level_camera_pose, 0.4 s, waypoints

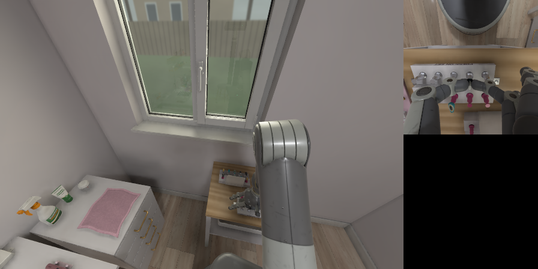R 285 836 362, 0 100 0, -97 0 24, 4, tips 0 -16 158, 30 111 168, 0 11 160, -30 109 169. Base. Camera 890, 0 62 79, 100 0 0
R571709340500600500403500524004t500500500i500500500m500500500r500500500 B500500500

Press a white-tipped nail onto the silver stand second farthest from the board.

R571710340500600500403500524011t500496500i500506496m500504500r500502498
